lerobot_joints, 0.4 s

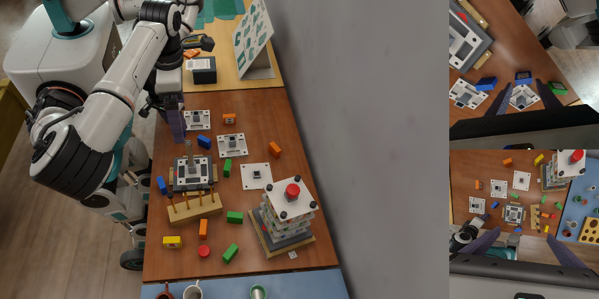R joints 136 51 -100 120 -52 98 -110, 317 -197 395, 0 0 -100, 0 -100 0, 128. L joints 98 5 -123 128 -105 74 1, 262 82 74, 14 20 -97, -83 56 0, 64. Torso joints 386. Base. Camera 391 -721 931, 5 61 -79, 100 -9 -1
{"right_j1.pos": 135.7, "right_j2.pos": 50.7, "right_j3.pos": -99.7, "right_j4.pos": 120.3, "right_j5.pos": -52.1, "right_j6.pos": 98.1, "right_j7.pos": -110.2, "right_grip.pos": 100, "left_j1.pos": 97.5, "left_j2.pos": 4.7, "left_j3.pos": -123.3, "left_j4.pos": 128.3, "left_j5.pos": -105.0, "left_j6.pos": 74.2, "left_j7.pos": 1.5, "left_grip.pos": 50, "t1.pos": 385.5, "forward.pos": 0.0, "left.pos": 0.0, "turn_left.pos": 0.0}

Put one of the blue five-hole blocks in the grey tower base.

{"right_j1.pos": 135.7, "right_j2.pos": 50.7, "right_j3.pos": -99.7, "right_j4.pos": 120.3, "right_j5.pos": -52.2, "right_j6.pos": 98.1, "right_j7.pos": -110.2, "right_grip.pos": 100, "left_j1.pos": 95.9, "left_j2.pos": 4.1, "left_j3.pos": -124.7, "left_j4.pos": 127.0, "left_j5.pos": -106.9, "left_j6.pos": 73.7, "left_j7.pos": 1.8, "left_grip.pos": 50, "t1.pos": 385.5, "forward.pos": 0.0, "left.pos": 0.0, "turn_left.pos": 0.0}
